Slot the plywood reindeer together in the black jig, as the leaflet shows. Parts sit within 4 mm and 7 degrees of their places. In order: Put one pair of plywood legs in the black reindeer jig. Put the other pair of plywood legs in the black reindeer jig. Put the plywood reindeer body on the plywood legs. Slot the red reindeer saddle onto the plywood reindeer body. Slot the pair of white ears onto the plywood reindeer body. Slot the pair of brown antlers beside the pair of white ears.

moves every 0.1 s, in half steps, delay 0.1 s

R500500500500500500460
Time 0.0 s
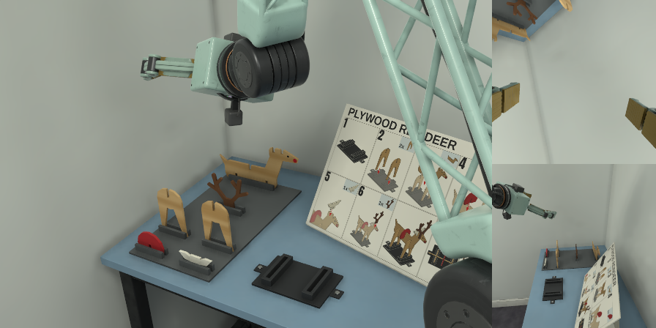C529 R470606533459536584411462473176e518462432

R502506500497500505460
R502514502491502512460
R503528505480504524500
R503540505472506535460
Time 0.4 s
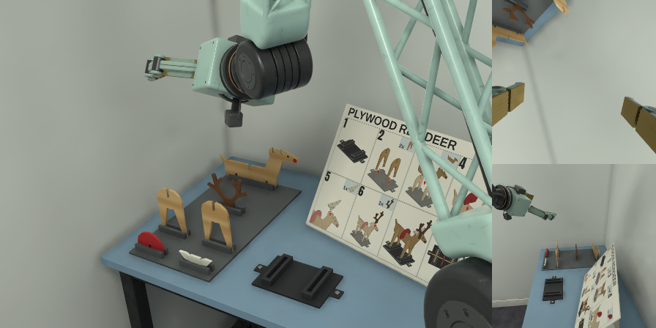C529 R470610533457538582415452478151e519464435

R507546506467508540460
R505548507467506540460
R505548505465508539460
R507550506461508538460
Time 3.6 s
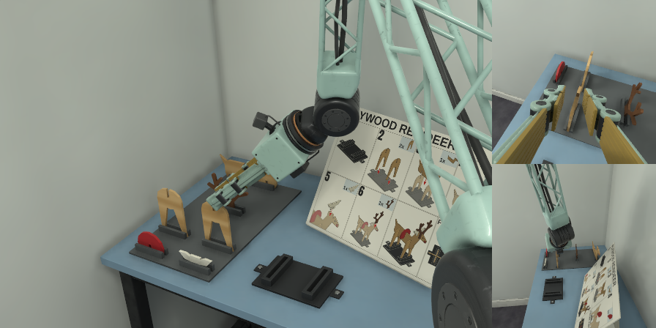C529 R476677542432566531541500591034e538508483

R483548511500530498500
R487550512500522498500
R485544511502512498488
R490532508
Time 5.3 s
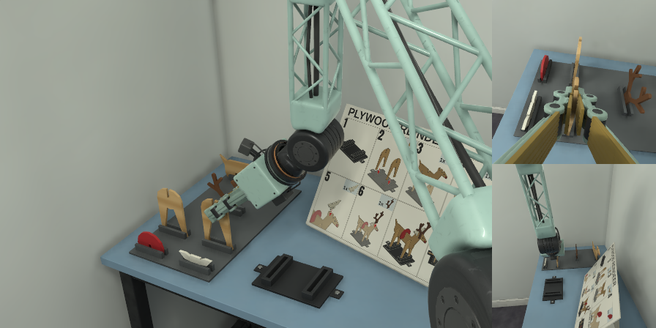C529 R472685545438566542555499583005e529514485

R510440492498516500500
R514462485500526500500
R521488480500534500500
R523502480502536500500
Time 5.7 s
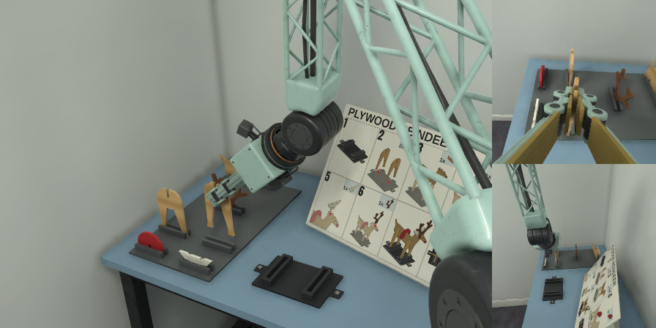C529 R475676542446566551569501572005e526504478

R525502479502538498500
R525502479500538498500
R523502479498538498500
R525500479500538498500
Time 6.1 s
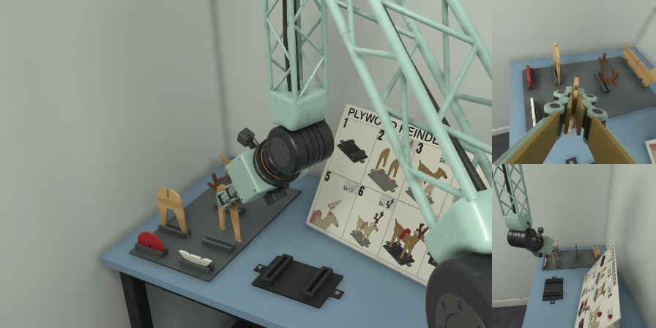C529 R480676538459566563584501554005e519503476

R523500479501540496500
R523502479501540496500
R523500479501540496500
R525502479501540496500
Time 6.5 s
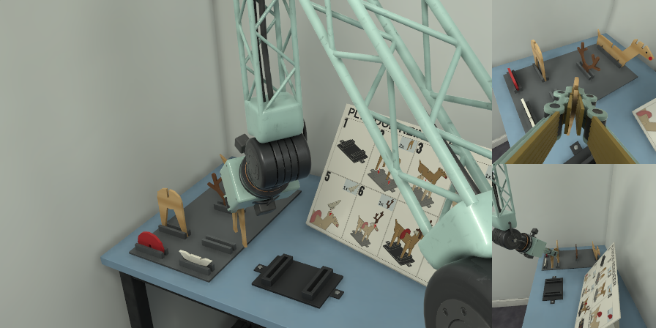C529 R486676533480566572597501526005e504502470

R526500477501540496500
R525500479501540496500
R523500479500540498500
R523500479500540498500
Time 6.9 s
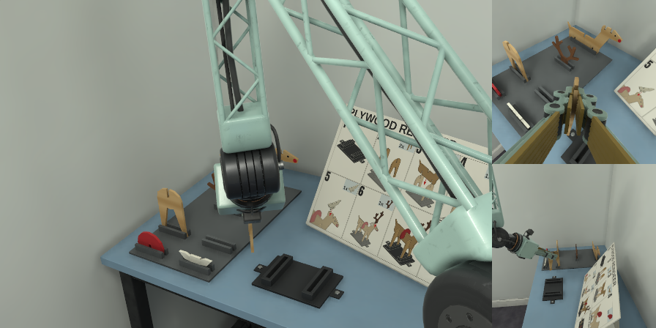C529 R492676528500566575600501499005e492502464

R524500477501540496500
R524500477499540496500
R524500477498540498500
R526500477500540498500
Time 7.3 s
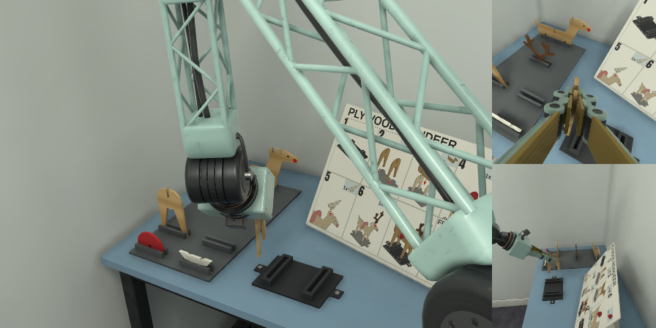C529 R497676523521567571596501471005e482502458

R523502479500538498500
R521512480500536498500
R518524482498530498500
R511536488498518498500
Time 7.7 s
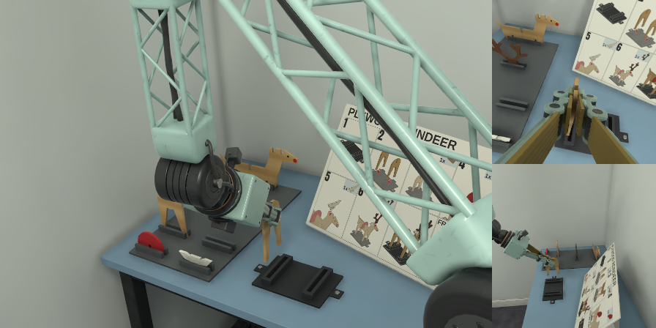C529 R502678518539567564585500448005e475504456

R503538495
R500524500
hold
R500500500
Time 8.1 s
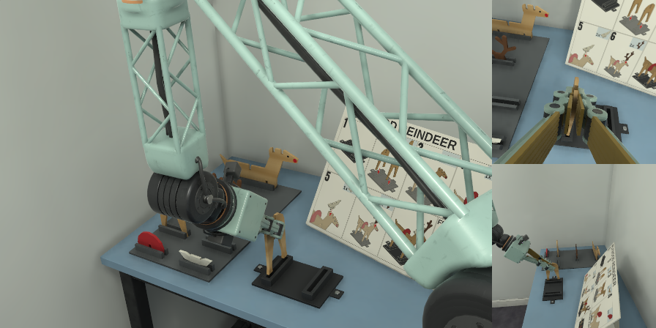C529 R502684518541566563584499445005e473510458

hold
hold
R500504500500502500500
R500510500
R500512502500502500500
